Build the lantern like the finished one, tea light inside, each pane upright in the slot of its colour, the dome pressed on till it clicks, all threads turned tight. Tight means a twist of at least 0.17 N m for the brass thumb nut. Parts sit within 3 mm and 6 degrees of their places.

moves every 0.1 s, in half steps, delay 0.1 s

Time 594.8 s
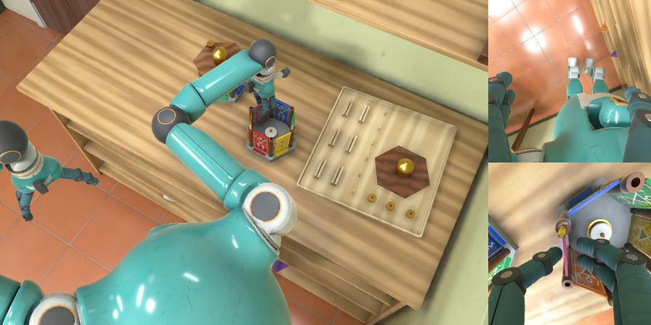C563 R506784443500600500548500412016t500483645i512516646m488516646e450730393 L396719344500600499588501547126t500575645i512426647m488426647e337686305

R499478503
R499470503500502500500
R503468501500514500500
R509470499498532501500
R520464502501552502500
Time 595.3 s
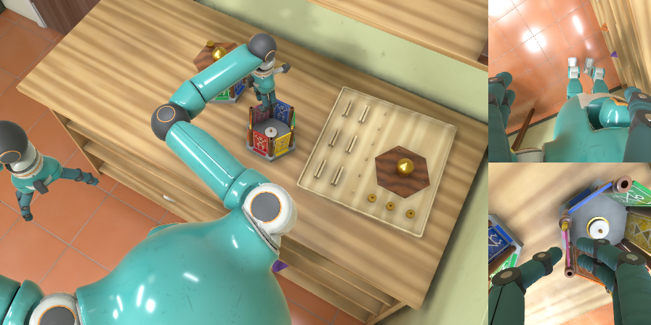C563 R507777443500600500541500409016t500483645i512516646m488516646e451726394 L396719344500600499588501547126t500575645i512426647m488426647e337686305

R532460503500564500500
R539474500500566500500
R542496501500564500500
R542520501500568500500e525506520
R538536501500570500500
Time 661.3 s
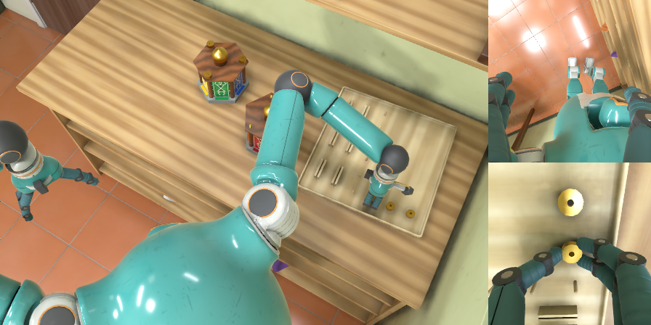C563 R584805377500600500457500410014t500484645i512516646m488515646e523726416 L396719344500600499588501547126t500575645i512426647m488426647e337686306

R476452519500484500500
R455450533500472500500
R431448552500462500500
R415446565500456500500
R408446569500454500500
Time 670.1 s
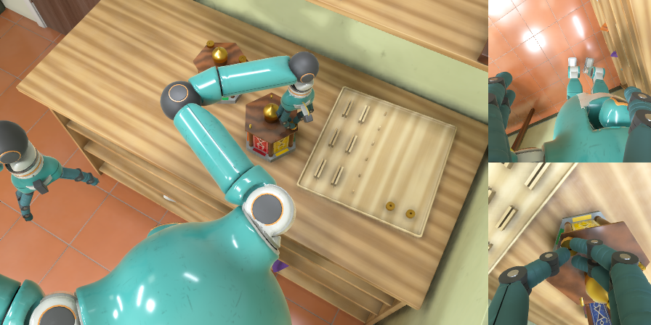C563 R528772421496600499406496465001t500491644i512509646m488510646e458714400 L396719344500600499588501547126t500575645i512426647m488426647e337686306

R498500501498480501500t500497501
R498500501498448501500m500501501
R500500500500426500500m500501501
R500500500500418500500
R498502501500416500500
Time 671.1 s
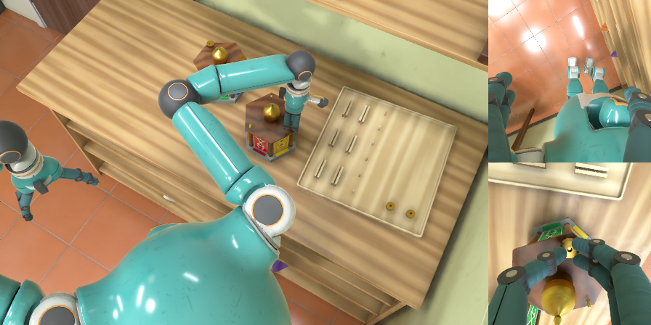C563 R527773421498600496460496408006t500488645i512510646m488511647e458712399 L396719344500600499588501547126t500575645i512426647m488426647e337686306

R502508499500608500500i500501501
R502508499500618500500
R499508498500620500500t500500501i500501502
R499508498500622500500i500502502e498512501
R499508498500620500500
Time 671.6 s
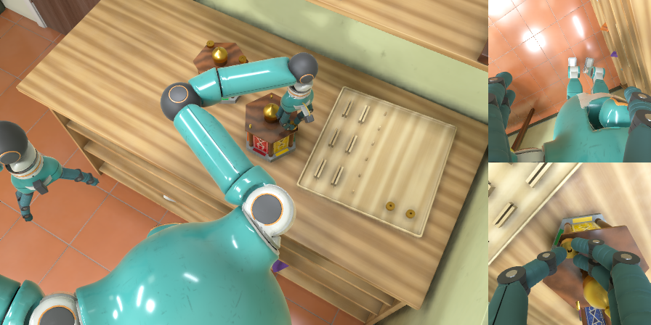C563 R527773421496600500400496492005t500488645i512510646m488511647e458716400 L396719344500600499588501547126t500575645i512426647m488426647e337686306

R499508498501620502500
R499508498501620502500i500503502
R499508498498620501500t500499500
R497508499498620501500e493514495
R497508499500620500500e492514493
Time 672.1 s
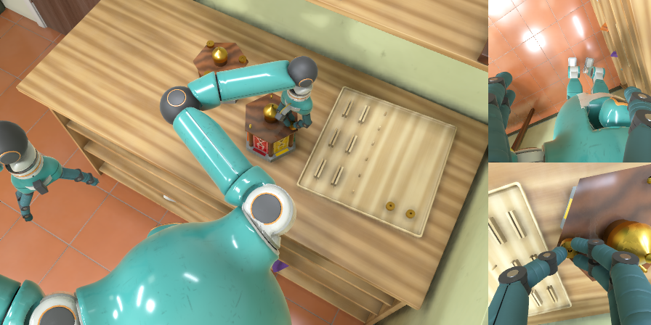C563 R527773421498600504447496585005t500488645i512509646m488511647e457719399 L396719344500600499588501547126t500575645i512426647m488426647e337686306

R498508501500618500500t500499501i500505503e492516493
R498508501500620500500e492518493
R498508501500622500500e492518493
R500510500500620500500i500506503e493518495
R500510500500620500500i500507503
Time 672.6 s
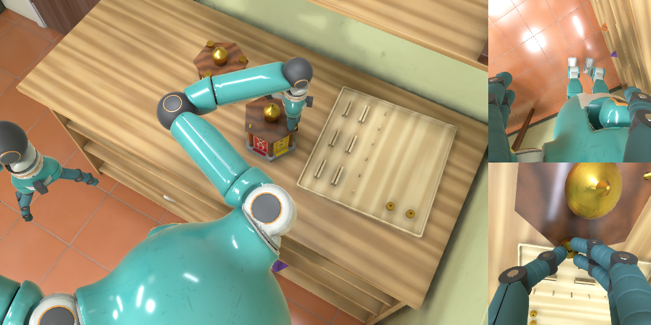C563 R527773421502600504551495586004t500489646i512509646m488512647e454722397 L396719344500600499588501547126t500575645i512426647m488426647e337686305

R498510501500620500500
R500510500500594500500
R500510500500548500500t500498501i500508503
Rm500499499
R500510500498504501500t500497501
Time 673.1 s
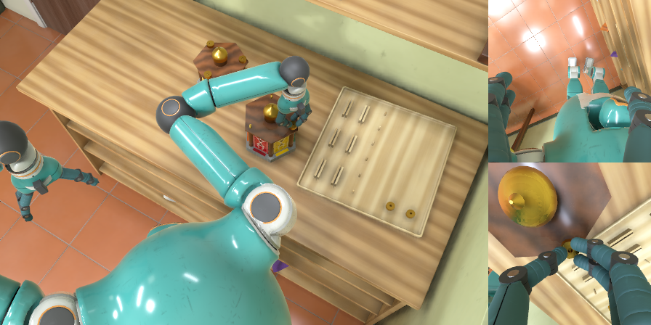C563 R527773421504600503587495548004t500489646i512510646m488512647e454725397 L396719344500600499588501547126t500575645i512426647m488426647e337686305

Ri500508503m500498499
Ri500509503
R500506500
R500498500t500496501
R500494500500476500500i500509503m500497499
R502496499500428500500t500499500i500504501
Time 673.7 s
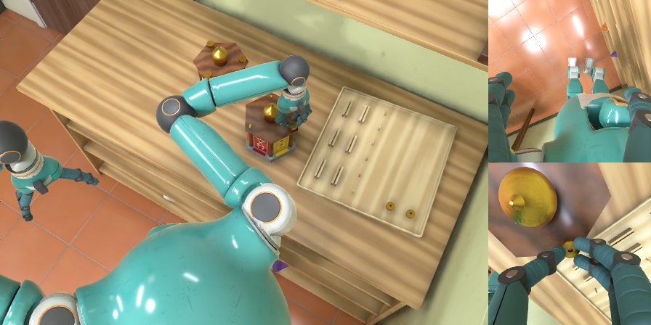C563 R527772421504600503580495560011t500485646i512517649m488510646e454724397 L396719344500600499588501547126t500575645i512426647m488426647e337686306

R501498497500394500500t500502499i500496498m500499500e504482502
R501500497498384501500i500494498m500501500
R502500499500384500500
R500500500500382500500i500497499e506482503
R500500500500382500500
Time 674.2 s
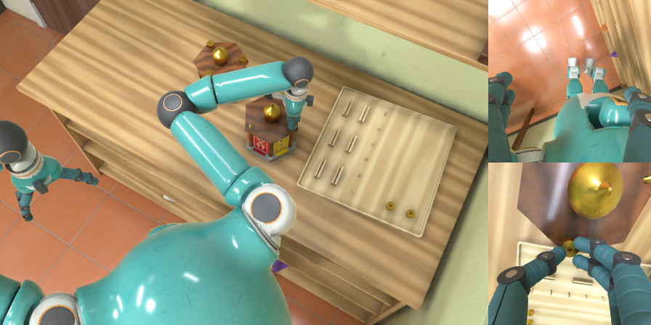C563 R527772421499600505485495599007t500487645i512512647m488511646e455720398 L396719344500600499588501547126t500575645i512426647m488426647e337686306

R502500499500384500500
R502502499499382498500e507484505
R501500502499382498500
R501500502500382500500
R503500501500382500500
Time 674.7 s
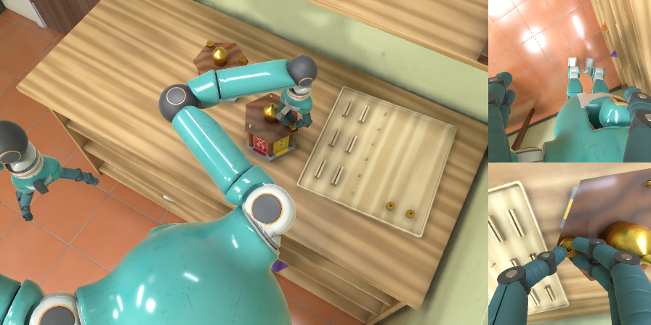C563 R527772421496600502409496542007t500487645i512512647m488511646e457716399 L396719344500600499588501547126t500575645i512426647m488426647e337686306

R501500502500382500500e504482500
R501500502500382500500
R500500500500382500500
R500502500499382498500e498486497
R499500503500382500500
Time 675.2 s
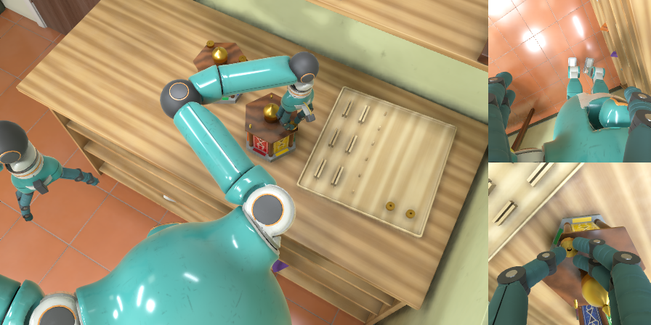C563 R527772421497600497429496430006t500487645i512512647m488511646e458711399 L396719344500600499588501547126t500575645i512426647m488426647e337686306

R499500503500382500500
R498500501500384500500
R498500501500382500500e494478490
R498500501500382500500
R500500500500382500500
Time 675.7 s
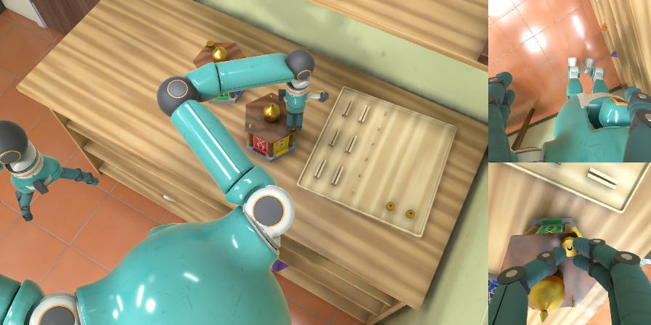C563 R527772421501600496530496405006t500487645i512512647m488511646e457706397 L396719344500600499588501547126t500575645i512426647m488426647e337686306

R499500498499384498500
R498500501500384500500e497472488
R497500499500382500500
R499500498500382500500
R499506498500410500500
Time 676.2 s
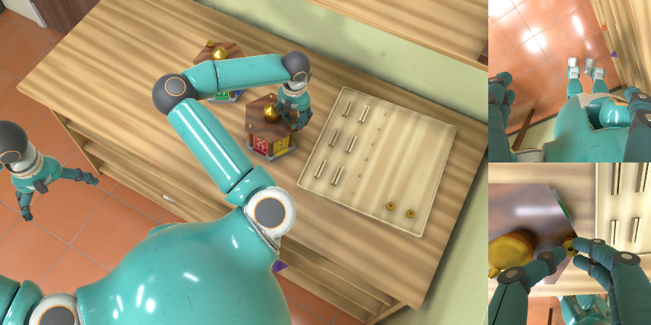C563 R527772421504600499596496472006t500487645i512512647m488511646e457700394 L396719344500600499588501547126t500575645i512426647m488426647e337686305

R500510500500456500500
R500510500500514500500
R501508502500572500500
R501506502500606500500m500500501
R501506502500618500500e502524511
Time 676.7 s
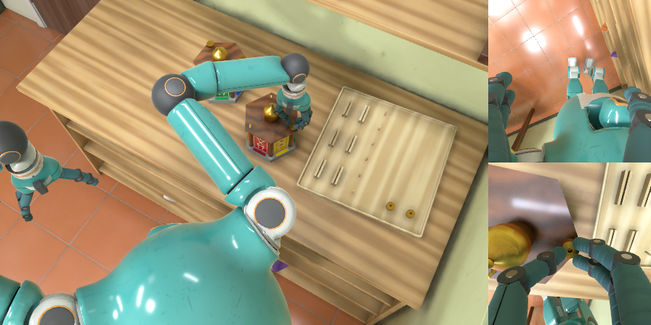C563 R527773421504600498586495449006t500487645i512512647m488511646e456702395 L396719344500600499588501547126t500575645i512426647m488426647e337686305

R500506500501620502500m500501502
R502508499501620502500t500501500
R500508500500620500500
R500508500500620500500
R500508500500620500500
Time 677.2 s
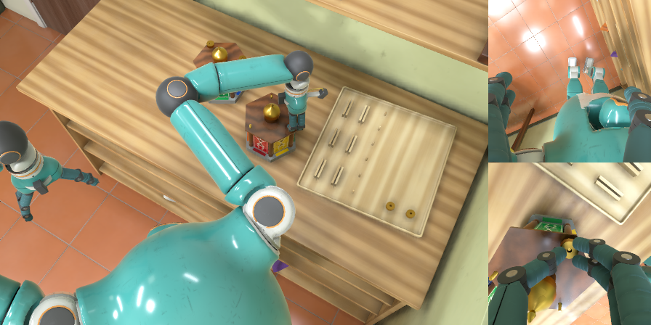C563 R528773421500600496494496400006t500488645i512512647m488510646e458708398 L396719344500600499588501547126t500575645i512426647m488426647e337686305

R500508500501620502500m500502502
R500508500500620500500e504516507
R500508500500622500500
R500508500500620500500m500503502
R500508500500620500500
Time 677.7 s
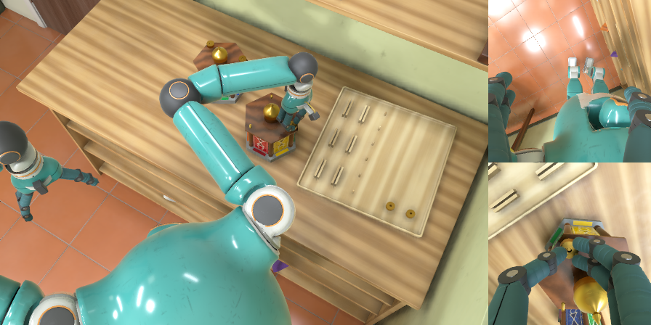C563 R527773421496600499405496469005t500488645i512512647m488510646e458712399 L396719344500600499588501547126t500575645i512426647m488426647e337686305

R500508500500620500500
R500508500500620500500m500504502e495516499
R500508500500620500500e494514497
R500508500500620500500t500499501e491518496
R498508501498620501500e491520496
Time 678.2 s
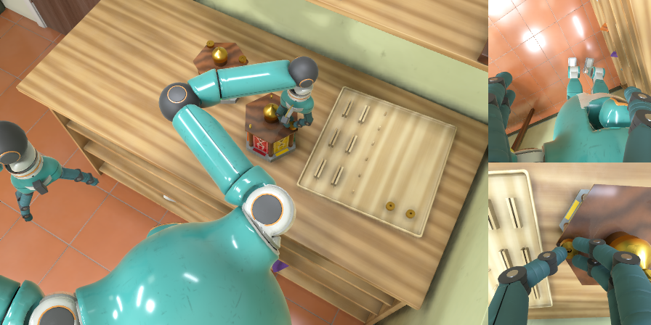C563 R527773421497600504422495562005t500489645i512512647m488510646e457716399 L396719344500600499588501547126t500575645i512426647m488426647e337686305

R498508501498620501500e491520496
R500510500498620501500m500505503e491520496
R500510500498622501500e491520496
R498510501498622501500
R500510500498620501500t500498500
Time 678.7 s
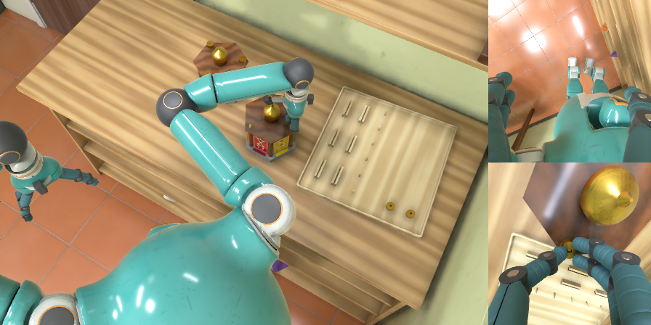C563 R527773421501600505520495598005t500489646i512512647m488510647e455720397 L396719344500600499588501547126t500575645i512426647m488426647e337686306

R500510500498618501500m500505502
R500510500500620500500
R500510500500594500500e496512498
R499510498498548501500m500505502
hold
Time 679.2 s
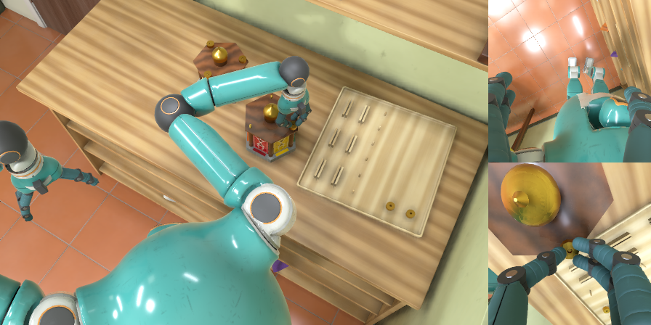C563 R527773421505600503587495550007t500487645i512512647m488511647e453722397 L396719344500600499588501547126t500575645i512426647m488426647e337686306

hold
hold
R502502499t500501500
R502496499499494503500
R502496499501454502500
R501498497500410500500m500498499
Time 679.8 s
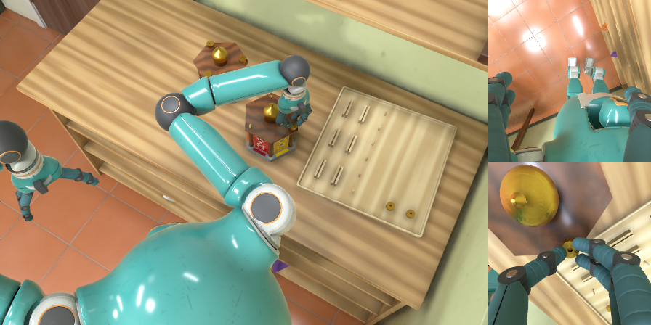C563 R527772421503600503579496561008t500488645i512512647m488515648e454721397 L396719344500600499588501547126t500575645i512426647m488426647e337686306

R499500498500388500500m500496499e503484501
R500500500500382500500m500496498
R502500499500384500500
R502500499499384498500e506482503
R500500500499382498500
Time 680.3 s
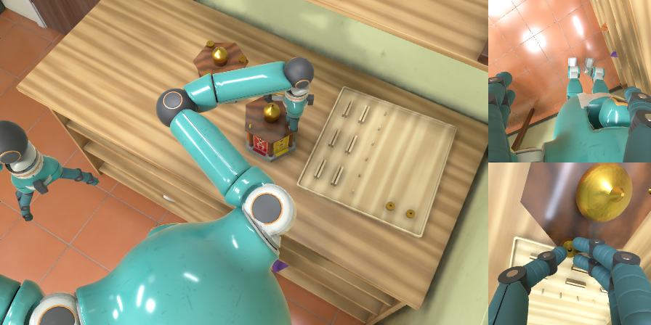C563 R527772421499600504473495596006t500488645i512512647m488511646e455717398 L396719344500600499588501547126t500575645i512426647m488426647e337686306

R500500500500382500500
R503500501498384501500e511482507
R503500501498382501500
R501500502500384500500
R501500502502384499500e504484500
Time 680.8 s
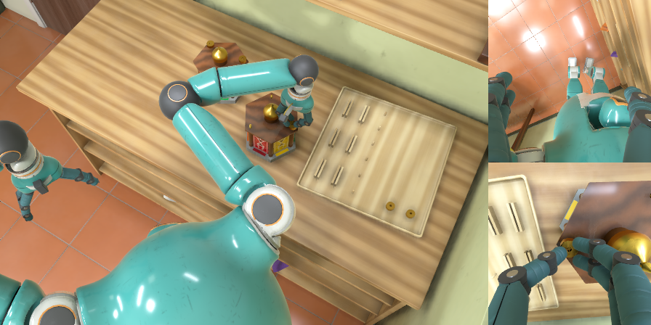C563 R527772421496600501405495531006t500488645i512512647m488511646e458713399 L396719344500600499588501547126t500575645i512426647m488426647e337686306

R500500500500384500500
R500500500500382500500
R501502502500382500500e501482497
R501500502499382498500
R498500501500384500500
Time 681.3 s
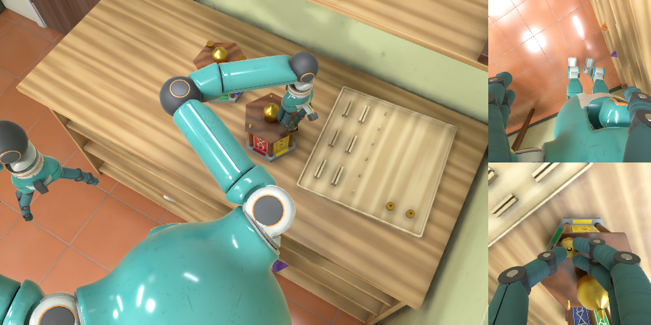C563 R528772421497600497429496430006t500488645i512512647m488511646e459708399 L396719344500600499588501547126t500575645i512426647m488426647e337686306

R498500501500382500500
R498500501500382500500e497476490
R498500501500384500500
R500500500500384500500
R500500500500382500500
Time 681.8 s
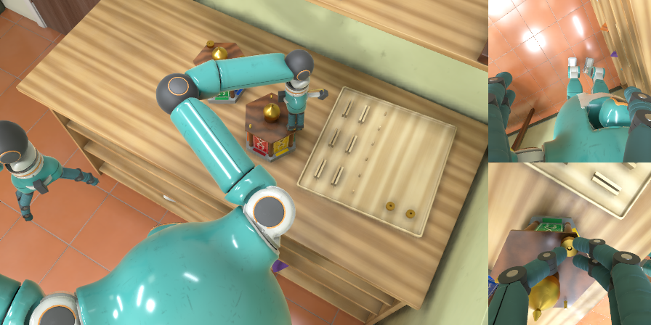C563 R527772421501600496529496405006t500488645i512512647m488511646e458703396 L396719344500600499588501547126t500575645i512426647m488426647e337686306

R498500501500382500500e497474488
R497500499500382500500
R499500498500384500500
R499502498500392500500e505466488
R500506500500432500500
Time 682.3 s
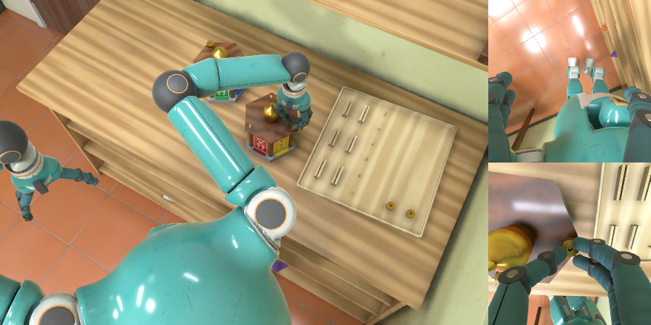C563 R527773421504600499598496480006t500488645i512512647m488511646e458695393 L396719344500600499588501547126t500575645i512426647m488426647e337686306

R500510500500482500500
R500510500500544500500
R500508500500594500500
R501508502500616500500m500500501
R501508502500620500500t500499500
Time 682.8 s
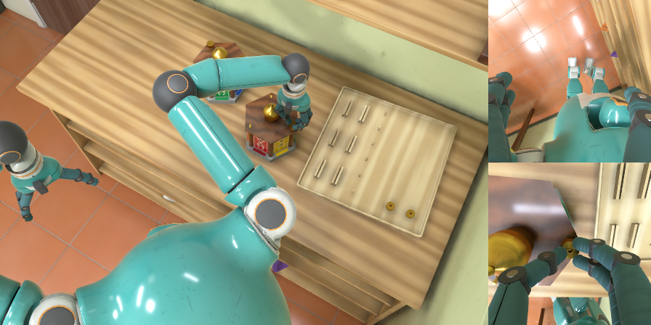C563 R527773421504600498580496440005t500488645i512512647m488511646e458699395 L396719344500600499588501547126t500575645i512426647m488426647e337686306

R500508500500618500500
R500508500501620502500
R500508500501620502500m500501502
R500508500500620500500e506520510
R500508500500618500500m500502502
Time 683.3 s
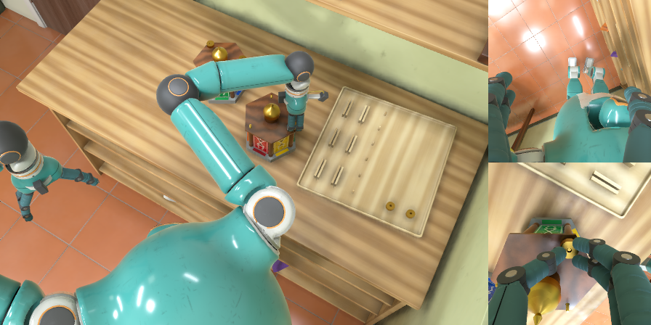C563 R527773421499600496473496404006t500487645i512512647m488510646e458705398 L396719344500600499588501547126t500575645i512426647m488426647e337686306

R500508500500620500500t500500501
R500508500500620500500
R500508500500618500500m500503502
R500508500500620500500m500503502
R500508500500622500500e497516502
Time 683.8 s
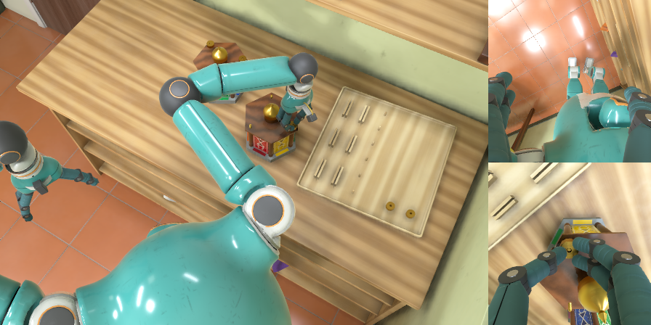C563 R527773421496600499405496470005t500488646i512512647m488510646e458711399 L396719344500600499588501547126t500575645i512426647m488426647e337686305

R500510500500620500500m500503502e496514500
R498510501500618500500m500504502
R498510501500620500500t500499500
R500510500498622501500
R500510500498620501500
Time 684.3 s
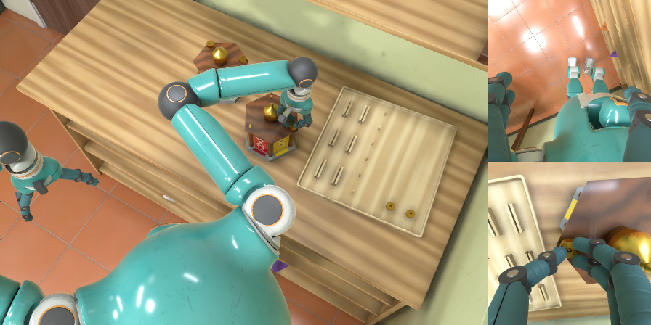C563 R527773421497600504438496578005t500488645i512512647m488510646e457714399 L396719344500600499588501547126t500575645i512426647m488426647e337686306

R498510501500620500500e490518494
R498510501500620500500m500505502e489516493
R498508501498618501500
R498508501498618501500
R500510500500620500500
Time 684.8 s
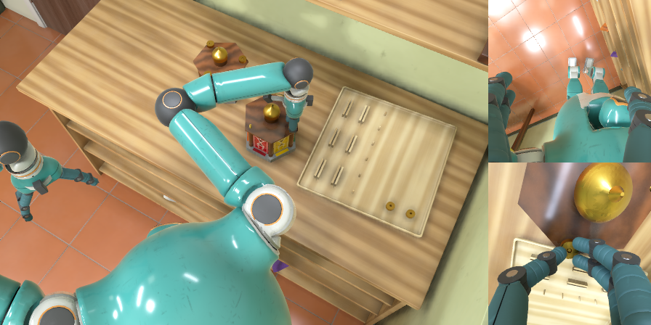C563 R527773421502600504540495591006t500488645i512512647m488511646e454718397 L396719344500600499588501547126t500575645i512426647m488426647e337686306

R500510500501620502500
R500510500501614502500m500505503e497514499
R500510500498572501500
hold
hold
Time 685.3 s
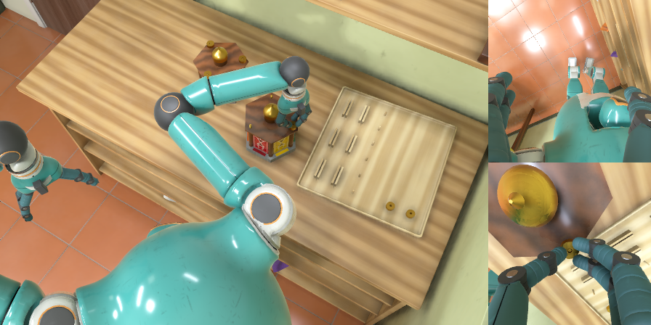C563 R527773421504600502587495549006t500488645i512512647m488511646e453721397 L396719344500600499588501547126t500575645i512426647m488426647e337686306

hold
R499502498
R499498498499494503500
R502498499501454502500
R502498499500410500500
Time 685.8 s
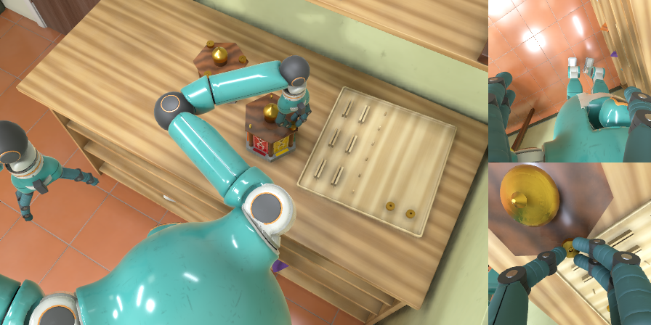C563 R527773421503600503573496568008t500488646i512512647m488515649e454720397 L396719344500600499588501547126t500575645i512426647m488426647e337686306

R500500500500388500500m500498499e503482501
R500500500500382500500m500496498
R502500499500382500500
R502500499500382500500e509480504
R500500500499382498500m500499499
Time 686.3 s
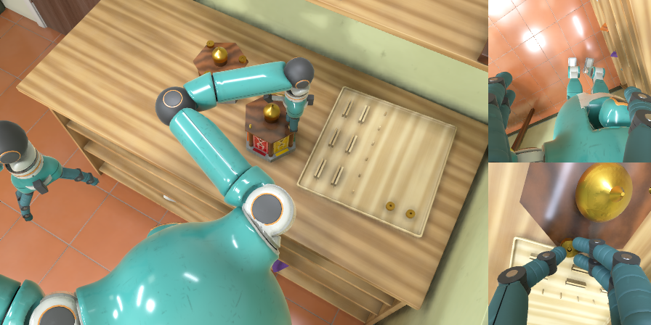C563 R527773421499600505484495599007t500487646i512512647m488512647e456715398 L396719344500600499588501547126t500575645i512426647m488426647e337686305

R500500500499382498500
R502502499500382500500e510482506
R503500501498382501500
R501500502499382498500
R501500502500382500500e508482502
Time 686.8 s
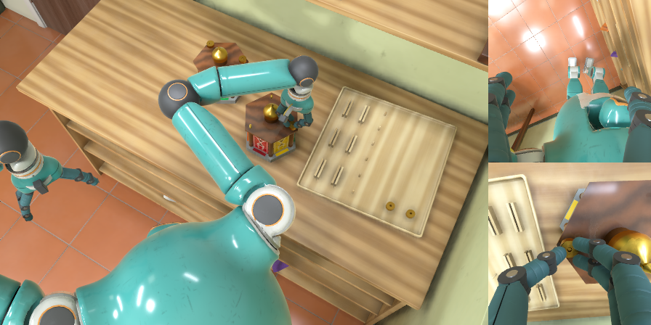C563 R527773421496600501402496520006t500487646i512512647m488511646e458711399 L396719344500600499588501547126t500575645i512426647m488426647e337686305

R500500500500382500500
R500500500500384500500e503478498
R501500502500382500500
R499500503500382500500
R498500501500382500500e500480493
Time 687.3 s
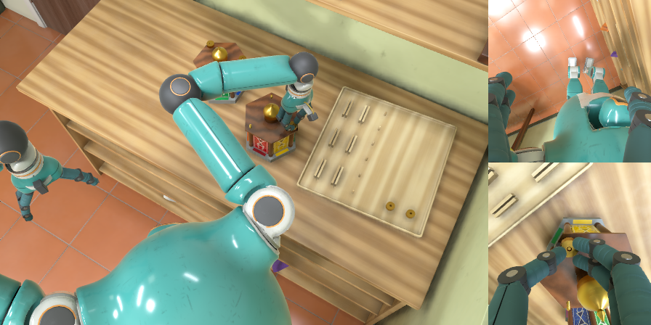C563 R527773421497600497429496430006t500487646i512512647m488511646e459706398 L396719344500600499588501547126t500575645i512426647m488426647e337686306

R498500501500384500500
R500500500499382498500
R500502500499384498500e497480490
R498500501500384500500
R498500501500382500500
